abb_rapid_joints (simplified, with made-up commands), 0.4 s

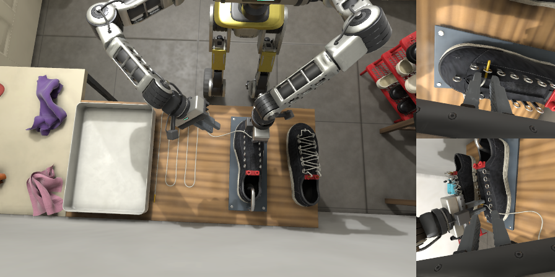R joints 99 56 -90 98 -58 55 28, 505 -131 1068, 24 71 -66, 24 -71 -67, 20. L joints 124 2 -135 86 -58 52 154, 503 18 949, 21 0 -98, 98 1 21, 16. Torso joints 386. Base. Camera 687 -129 1866, -18 -2 -98, -5 100 -1
T_ROB_R: MoveAbsJ [99.2,55.7,-89.8,98.0,-57.8,55.2,27.5], v10, fine, tool0;
T_ROB_R: g_MoveTo 20.1;
T_ROB_L: MoveAbsJ [123.7,2.2,-134.9,85.6,-58.2,51.7,153.6], v10, fine, tool0;
T_ROB_L: g_MoveTo 16.1;
Set_torso [386.1];
Set_base [0.0,0.0,0.0];

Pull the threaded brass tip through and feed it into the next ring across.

T_ROB_R: MoveAbsJ [99.1,55.8,-89.8,98.0,-57.8,55.2,27.4], v10, fine, tool0;
T_ROB_L: MoveAbsJ [126.4,6.6,-135.7,89.7,-58.7,51.7,152.2], v80, fine, tool0;
